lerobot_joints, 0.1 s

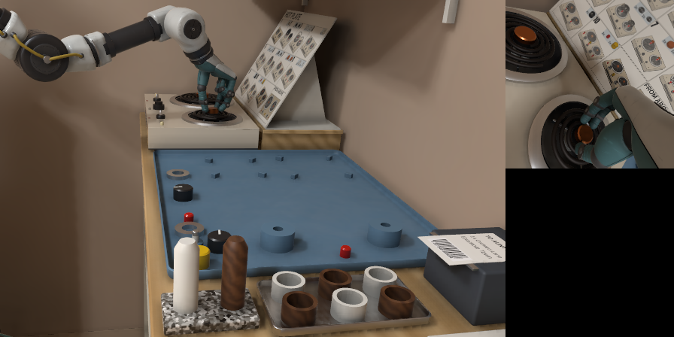R joints 45 -3 65 4 -73 -7, 666 -187 94, 0 2 -100, 99 16 0, 27, tips 15 23 125, 24 64 126, 6 65 125, -10 43 56, -22 42 51. Torso joints 423. Base. Camera 31 -1315 369, 53 78 -32, 84 -54 6
{"j1.pos": 45.0, "j2.pos": -2.5, "j3.pos": 65.0, "j4.pos": 4.2, "j5.pos": -73.2, "j6.pos": -7.5, "grip.pos": 28, "thumb_x.pos": 14.5, "thumb_y.pos": 22.6, "thumb_z.pos": 124.9, "index_x.pos": 24.0, "index_y.pos": 64.4, "index_z.pos": 126.0, "middle_x.pos": 5.9, "middle_y.pos": 65.4, "middle_z.pos": 125.4, "ring_x.pos": -9.9, "ring_y.pos": 42.9, "ring_z.pos": 55.6, "little_x.pos": -22.0, "little_y.pos": 42.2, "little_z.pos": 50.8, "t1.pos": 422.9, "forward.pos": 0.0, "left.pos": 0.0, "turn_left.pos": 0.0}

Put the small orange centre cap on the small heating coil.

{"j1.pos": 45.0, "j2.pos": -2.5, "j3.pos": 65.0, "j4.pos": 4.2, "j5.pos": -73.2, "j6.pos": -7.5, "grip.pos": 38, "thumb_x.pos": 14.5, "thumb_y.pos": 21.5, "thumb_z.pos": 124.9, "index_x.pos": 24.2, "index_y.pos": 72.4, "index_z.pos": 125.5, "middle_x.pos": 5.8, "middle_y.pos": 71.2, "middle_z.pos": 124.9, "ring_x.pos": -9.9, "ring_y.pos": 41.3, "ring_z.pos": 60.7, "little_x.pos": -21.5, "little_y.pos": 39.6, "little_z.pos": 54.4, "t1.pos": 422.9, "forward.pos": 0.2, "left.pos": 0.1, "turn_left.pos": 0.0}
